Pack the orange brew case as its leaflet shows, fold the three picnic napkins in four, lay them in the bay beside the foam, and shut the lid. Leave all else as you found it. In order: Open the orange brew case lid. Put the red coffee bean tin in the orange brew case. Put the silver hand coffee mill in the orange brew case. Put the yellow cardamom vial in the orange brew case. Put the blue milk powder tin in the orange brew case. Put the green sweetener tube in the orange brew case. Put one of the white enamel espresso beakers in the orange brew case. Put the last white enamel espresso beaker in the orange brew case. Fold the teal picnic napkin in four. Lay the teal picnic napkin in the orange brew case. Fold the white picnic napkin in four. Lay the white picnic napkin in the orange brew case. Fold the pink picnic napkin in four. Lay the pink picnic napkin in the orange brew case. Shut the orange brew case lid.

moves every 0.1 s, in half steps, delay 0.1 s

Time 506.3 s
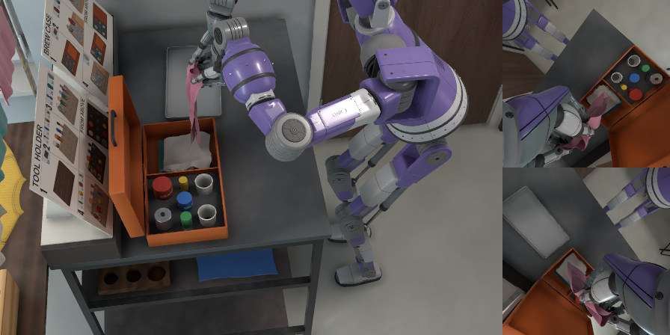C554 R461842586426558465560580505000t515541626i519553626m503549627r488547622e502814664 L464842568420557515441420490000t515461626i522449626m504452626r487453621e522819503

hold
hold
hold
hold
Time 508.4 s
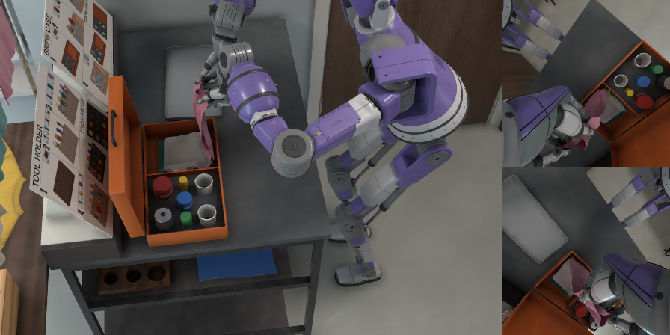C554 R462864586426558465560580505000t515541626i519553626m503549627r488547622e502827666 L464864567420558515441420490000t515461626i522449626m504452626r487453621e523832501

R440540493e494512478 L442540492
R436546492 L436546492
R435546491 L433548492
R433556492 L432554491
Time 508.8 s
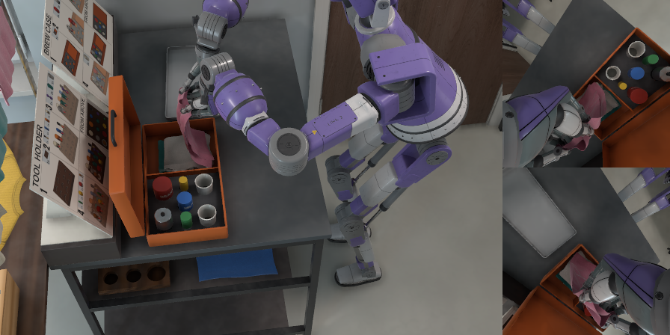C554 R449873584426558465560580505000t515541626i519553626m503549627r488547622e501830661 L451873566420558515441420490000t515461626i522449626m504452626r487453621e521835506

R436554492 L436554492
R445554492 L446556493499500501500
R454552493 L456552494
R470544497 L469544495
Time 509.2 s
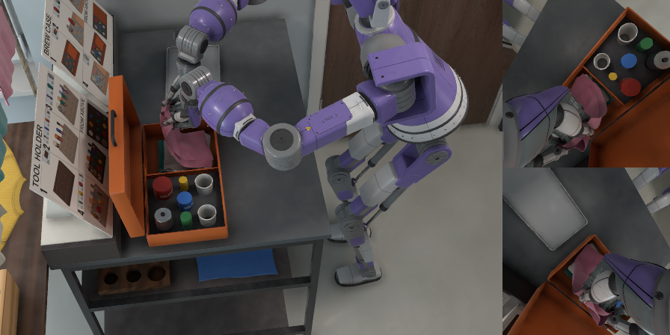C554 R436884583426558465560580505000t515541626i519553626m503549627r488547622e500836653 L439885564420558515441420490000t515461626i522449626m504452626r487453621e518840513

R483532498 L483532498
R493518499 L493518499
hold
hold
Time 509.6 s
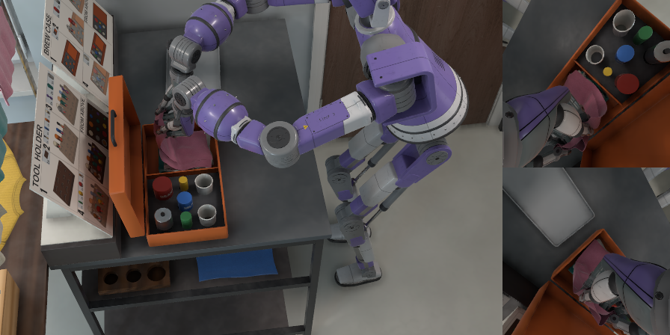C554 R433890582426558465560580505000t515541626i519553626m503549627r488547622e500838651 L435890563420557515441420490000t515461626i522449626m504452626r487453621e518842515

L501500501
hold
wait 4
R507518501501500499500 L508516500500500497500
R517534502503500497500 L520532502e503506491
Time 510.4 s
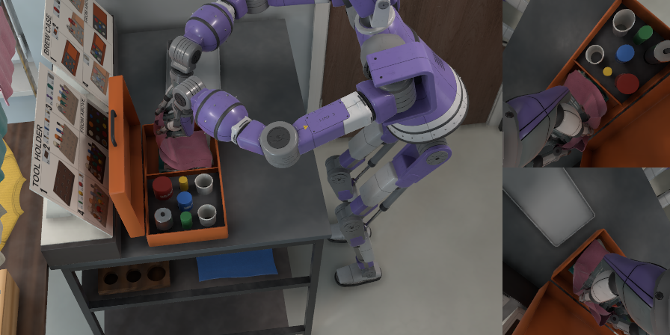C554 R433891582426558465560580505000t515541626i519553626m503549627r488547622e500838651 L436891563420558515441420490000t515461626i522449626m504452626r487453621e518842515

R537538504504500493500 L537540504498500493500e507512487
R550530505504500490500 L548530507498500487500
R547524506504500487500e503502514 L546524507500500486500
R534522505502502489500 L534522505500498489500
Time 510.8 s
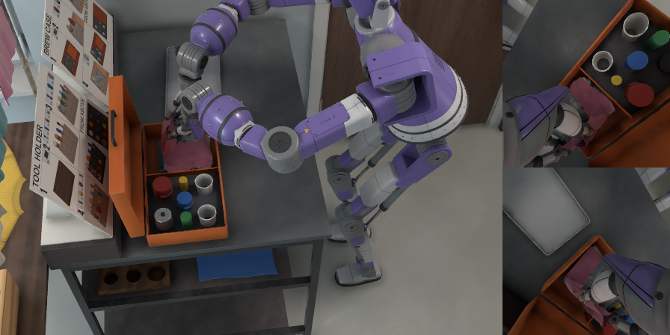C554 R442898583430563467565576508000t515541626i519553626m503549627r488547622e501841654 L445898565424563514435424491000t515461626i522449626m504452626r487453621e520844512

R527520503504502490500 L527522503500498489500
R527524503504502490500 L527522503500498489500
R531532502505500486500 L531534505500500486500
R534542505507500484500 L534544505497500483500
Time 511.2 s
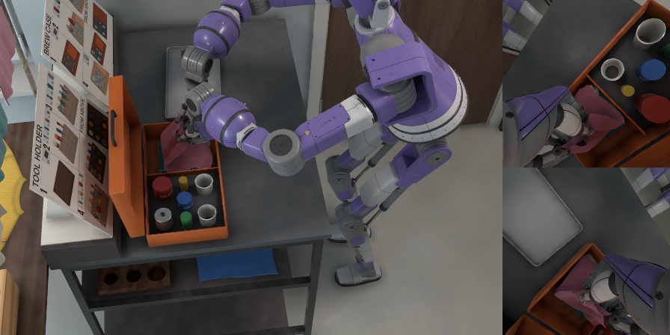C554 R448904584435570469571570509000t515541626i519553626m503549627r488547622e501843654 L451904565429570513429430490000t515461626i522449626m504452626r487453621e521847512

R526542502505500486500 L526540505497500486500
R517536502504502490500 L519534504498498490500
R513528501501502493500 L511528502501498493500
R513526501501502493500 L510526501501498493500
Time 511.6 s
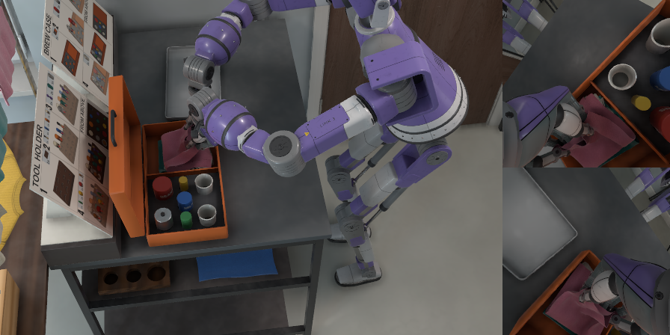C554 R453911585440575472576564510000t515541626i519553626m503549627r488547622e502846652 L455911566435575512424436490000t515461626i522449626m504452626r487453621e521850514

R506516500 L507516501
hold
hold
R501500501
hold
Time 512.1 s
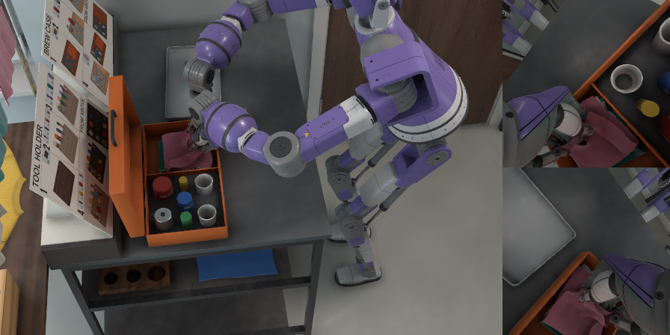C554 R454914585442576472577562510000t515541626i519553626m503549627r488547622e502847651 L456914566436576512423437490000t515461626i522449626m504452626r487453621e521851514

Rt502523492 Lt502476491
Rt502515495i501491497m501498498r499505500 Lt501484494i499505497m501501497r500496501
Rt501500498i502505500m500509499r499512500 Lt501498498i499493501m500490500r500489501
Rt500490499i501512501m500517501r500516500 Lt500508498i499489500m500488500r500485501
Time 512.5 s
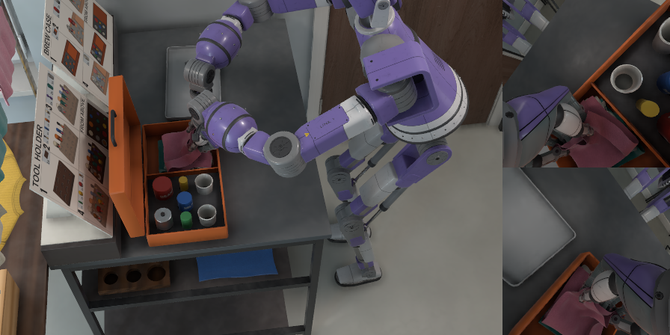C554 R454914585442576472577562510000t515541626i521554626m504551626r487551622e502847652 L456914566437576512423437490000t515461626i521449626m504450625r487449622e521851514

Rt500488498i500511499m500516500 Lt500510499i500485501m500486500r501489500
Rt500488499i500509499m501508499r501508500 Lt500511499i500488498m500490500r500492499
Rt500494500i500503499 Lt500505500i500494499m500495500r500495499
Rt500498500m500499499 Li500499499
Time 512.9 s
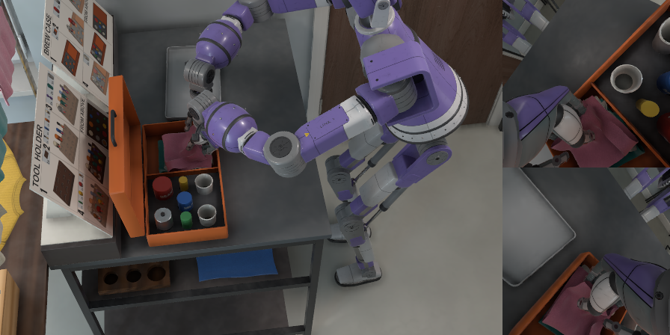C554 R454914585442577472577562510020t515529624i521565625m504565625r488564622e502847652 L456914566436576512423437490021t515471624i521435625m504436625r488437621e521851514

Li500501500
R499500499501500499500 L500500500500500497500
R501498499501500496500 L501500501498500496500
R513492501503500494500 L511492502498500493500
